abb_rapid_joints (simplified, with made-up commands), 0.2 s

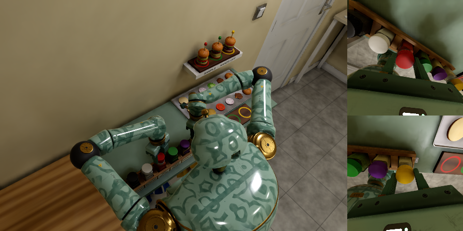R joints 123 49 -123 130 -104 89 -153, 345 -218 119, -15 -5 -99, 32 -95 0, 45. L joints 108 15 -103 112 129 -87 138, 346 1 118, -14 -4 -99, 32 -95 0, 45. Torso joints 320. Base. Camera -86 384 1144, 44 -44 -78, -62 -78 9
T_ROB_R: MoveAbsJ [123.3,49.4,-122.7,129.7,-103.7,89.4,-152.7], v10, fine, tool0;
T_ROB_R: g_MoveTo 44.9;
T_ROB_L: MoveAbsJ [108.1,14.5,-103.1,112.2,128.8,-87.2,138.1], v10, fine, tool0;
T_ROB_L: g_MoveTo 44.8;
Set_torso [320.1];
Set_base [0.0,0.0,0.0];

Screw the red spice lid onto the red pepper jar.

T_ROB_R: MoveAbsJ [122.5,52.2,-121.8,131.9,-105.1,88.7,-140.4], v60, fine, tool0;
T_ROB_R: g_MoveTo 36.0;
T_ROB_L: MoveAbsJ [107.0,13.1,-102.2,112.6,128.4,-90.2,129.9], v40, fine, tool0;
T_ROB_L: g_MoveTo 36.8;
Set_base [0.1,0.1,0.0];
